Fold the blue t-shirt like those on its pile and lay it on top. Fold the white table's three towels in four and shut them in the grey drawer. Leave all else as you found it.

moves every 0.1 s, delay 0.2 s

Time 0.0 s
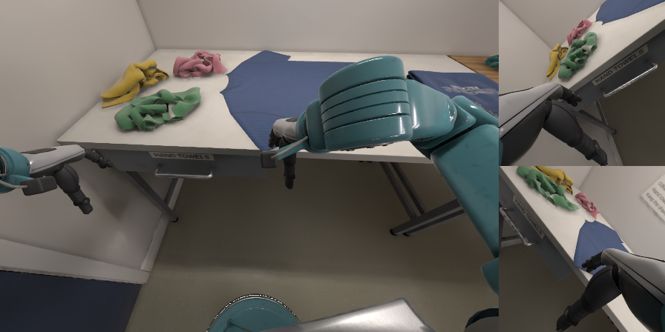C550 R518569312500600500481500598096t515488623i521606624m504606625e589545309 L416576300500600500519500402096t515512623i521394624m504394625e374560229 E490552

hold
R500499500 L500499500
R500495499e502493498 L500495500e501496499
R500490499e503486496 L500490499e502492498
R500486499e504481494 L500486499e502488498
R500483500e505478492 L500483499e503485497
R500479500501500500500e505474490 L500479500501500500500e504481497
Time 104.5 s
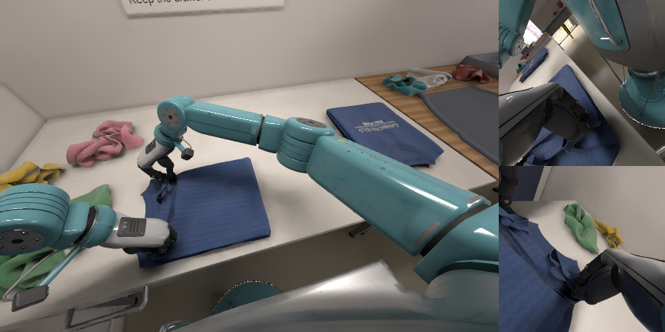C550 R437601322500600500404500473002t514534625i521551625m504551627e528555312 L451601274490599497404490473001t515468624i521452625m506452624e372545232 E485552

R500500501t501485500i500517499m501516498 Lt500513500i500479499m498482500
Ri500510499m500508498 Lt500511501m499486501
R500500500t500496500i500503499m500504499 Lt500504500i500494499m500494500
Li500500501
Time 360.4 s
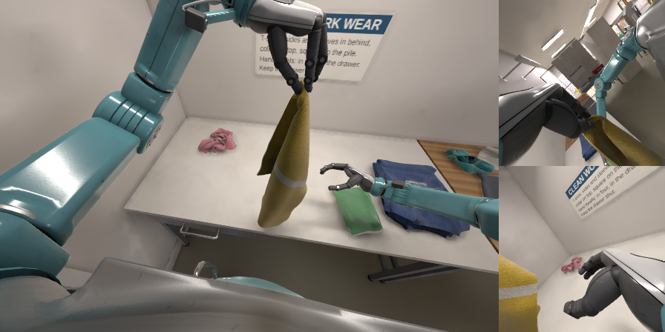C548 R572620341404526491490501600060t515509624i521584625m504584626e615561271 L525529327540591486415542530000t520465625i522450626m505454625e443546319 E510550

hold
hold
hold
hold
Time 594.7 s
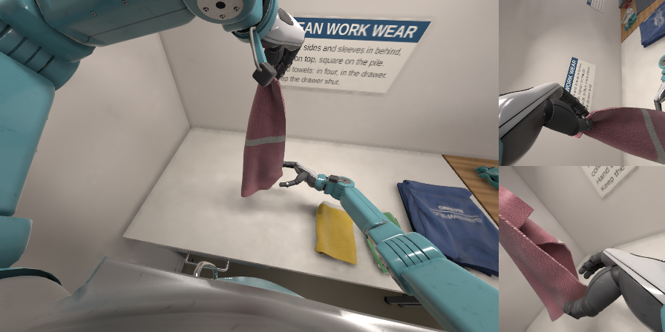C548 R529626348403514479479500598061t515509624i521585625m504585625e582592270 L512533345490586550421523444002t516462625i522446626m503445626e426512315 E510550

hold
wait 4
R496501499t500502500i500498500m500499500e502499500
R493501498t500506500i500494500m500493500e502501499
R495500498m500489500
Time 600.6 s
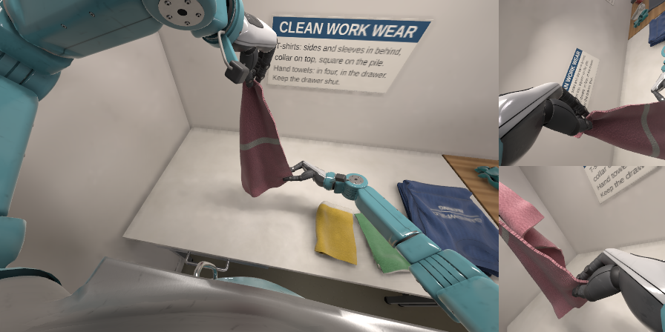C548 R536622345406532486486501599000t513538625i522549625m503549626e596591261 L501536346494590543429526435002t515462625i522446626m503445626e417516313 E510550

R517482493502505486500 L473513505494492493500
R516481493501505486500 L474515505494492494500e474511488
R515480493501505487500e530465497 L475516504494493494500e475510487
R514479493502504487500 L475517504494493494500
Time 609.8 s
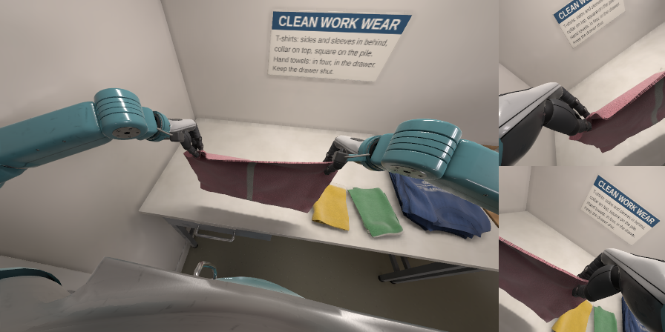C548 R554585325484598507518496598000t513538625i522549625m503549626e622555266 L461585341518598500483503401002t513463625i522447626m501445626e382549287 E510550

Le510527499
Le512529498
Le515531498
L500500500e518532498
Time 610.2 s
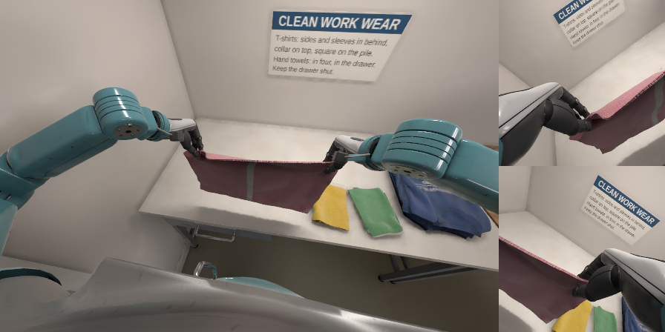C548 R554584325484598507518496598000t513538625i522549625m503549626e622555266 L461585341518598500483503401002t513463625i522447626m501445626e385560286 E510550

Le519529498
hold
hold
hold
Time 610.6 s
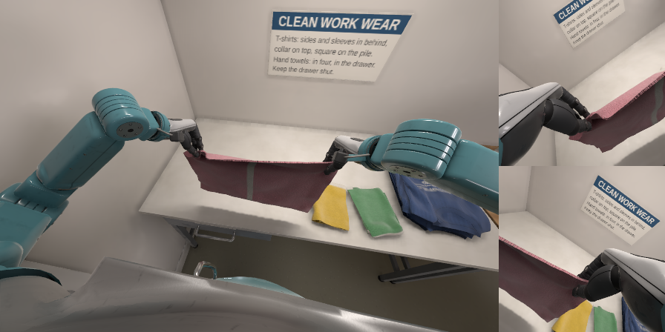C548 R554585325484598507518496598000t513538625i522549625m503549626e622555266 L461585341518598500483503401002t513462625i522447626m501445626e392573285 E510550

hold
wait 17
R500505498 L499504497
R499511495499499500500 L498509495
R499517493498499500500 L497515493499499501500
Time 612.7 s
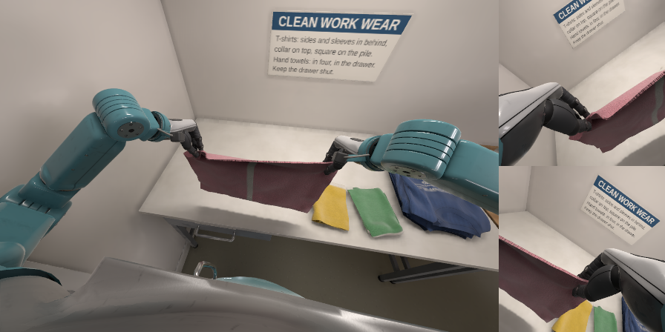C548 R554585325484598507518496598000t513538625i522549625m503549626e622555266 L461585341518598500483503401002t513463625i522447626m501445626e393574285 E510550

R499521493498499501500 L497519493
R499524495498499501500 L498523495499500500500
R500525497 L498524497499500500500
R501525500499500500500 L499524499
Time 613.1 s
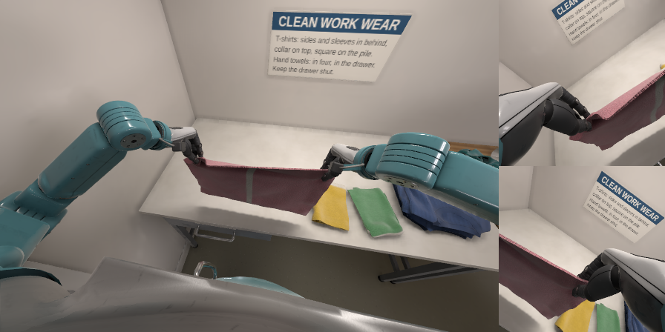C548 R553591323483598505517497599000t513538625i522549625m503549626e622558264 L461591338517598499484502401002t513463625i522447626m501445626e391576281 E510550

R502524502 L500523502
R502524506500500500500 L501522507
R503523511501500500500 L502521512501500500500
R503521515 L502520515502500500500
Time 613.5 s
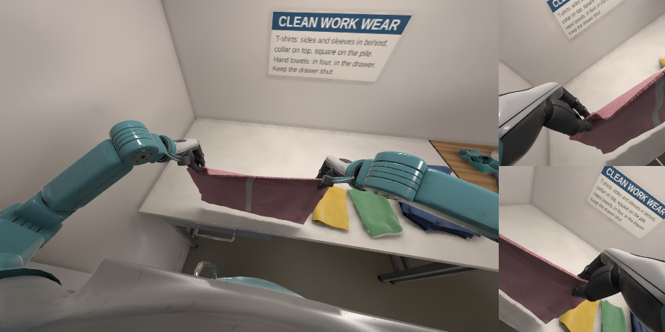C548 R553601323483598504517499599000t513538625i522549625m503549626e622562261 L460601338517598498484501401002t513463625i522447626m501445626e390579277 E510550

R504519517502499499500 L503518517503500500500
R504517518 L503516518
R504515517502500500500e497503503 L503514518502500500500
R505514518502500500500 L502513519502500500500
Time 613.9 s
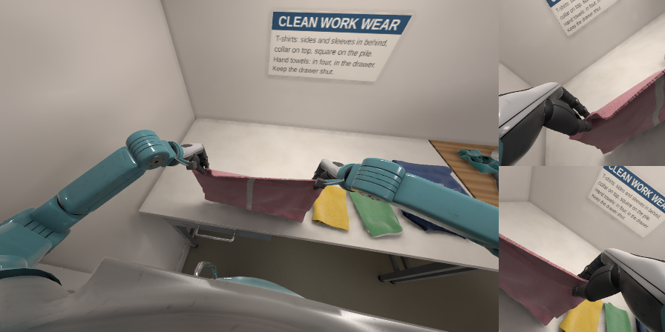C548 R554608328483598505517498599000t513538625i522549625m503549626e620566261 L461608343518598499484502401002t513463625i522447626m501445626e393582276 E510550

R505514519502500500500 L503512519502500500500
R505513520502500500500 L503512520503500500500
R505513520 L504511522
R505512521502500499500 L504510523502500500500
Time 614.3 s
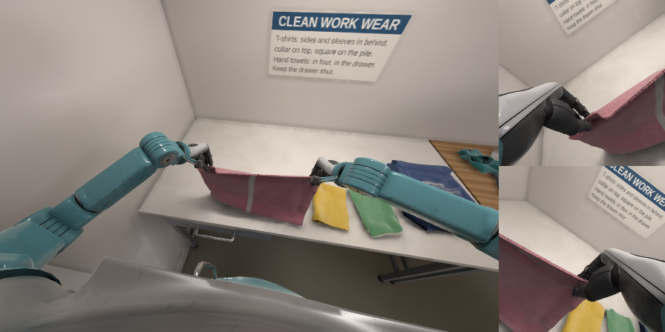C548 R555614335484598508517495598000t513538625i522549625m503549626e618567263 L462614350518598501484504401002t513462625i522447626m501445626e397585278 E510550

R505511522 L504509523503500500500
R506509523502500500500 L503507524
R506507523502500500500 L503506524502500500500
R505506520 L503504521502500499500
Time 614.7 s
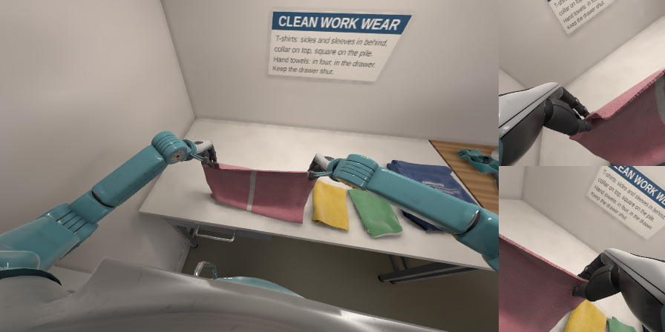C548 R557619345484598511517492598000t513538625i522549625m503549626e614570266 L464620361518598505484508402002t513462625i522447626m501445626e402587282 E510550

R505504515501500500500 L502502515502500500500
R503502508 L501500509
hold
L499499501501500500500
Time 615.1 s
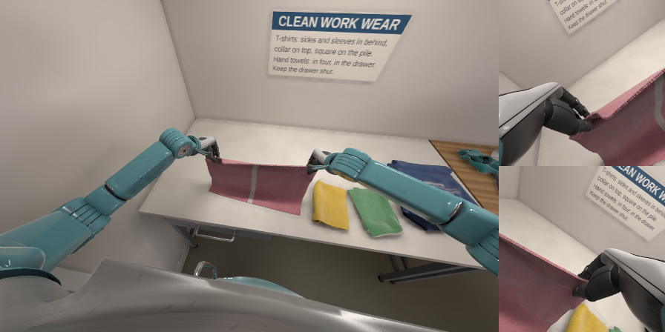C548 R558621354484598512517490598000t513538625i522549625m503549626e611570269 L465622369519598506484509402002t513462625i522447626m501445626e407587285 E510550

R502501500
hold
hold
hold
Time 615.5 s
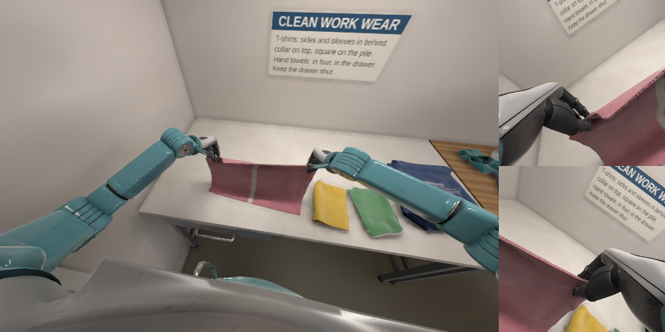C548 R558621354484598513517490598000t513538625i522549625m503549626e611570270 L466622370519598507484510402002t513462625i522447626m501445626e407587286 E510550

hold
hold
Re503500501 L500498501e499503502
R502500500e504502502 Le498506503
Re504505501 Le497507504
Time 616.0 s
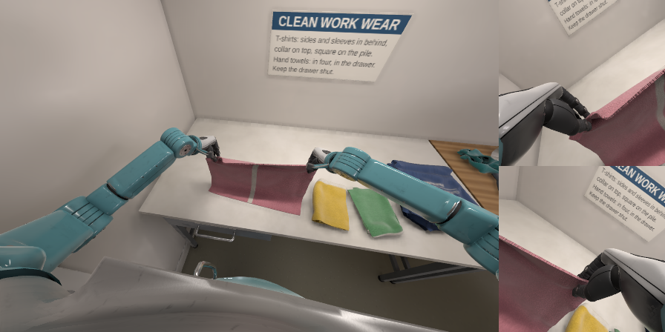C548 R558621355484598513517490598000t513538625i522549625m503549626e611570270 L466622370519598507484510402002t513462625i522447626m501445626e407587286 E510550

Re504507501 Le496508504
R501500499e505509502 L499498501e496510505
Re505511502 L499498501e496512506
Re505512503 Le496513507
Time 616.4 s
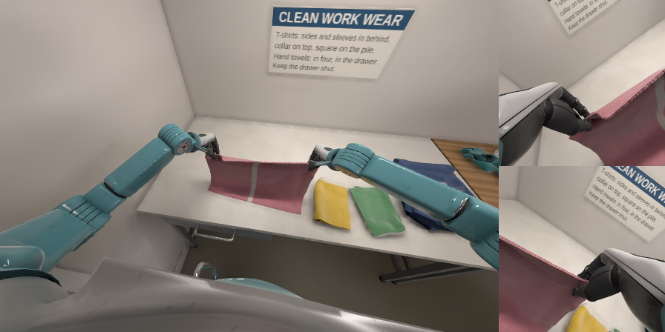C548 R558617354484598513517490598000t513538625i522549625m503549626e612568270 L466617369519598507484510402002t513462625i522447626m501445626e406586286 E510550

Re506512503 Le497514508
Re505512504 Le497514508
Re505512504 Le497513508
Re505512504 Le497513509
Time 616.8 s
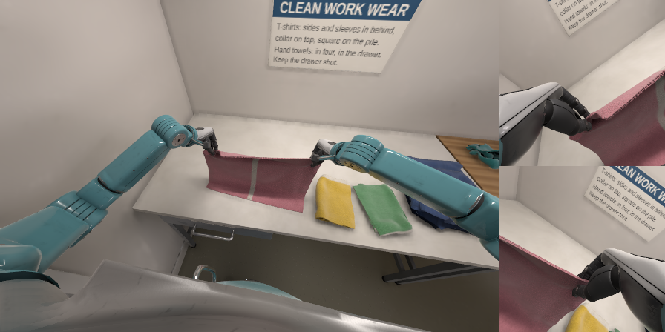C548 R558609352484598513517490598000t513538625i522549625m503549626e614565270 L465609368519598507484510402002t513462625i522447626m501445626e405584288 E510550

Re505513504 Le497514509
Re504513505 Le498514510
Re504513505 Le498513510
Re504512505 Le498513510
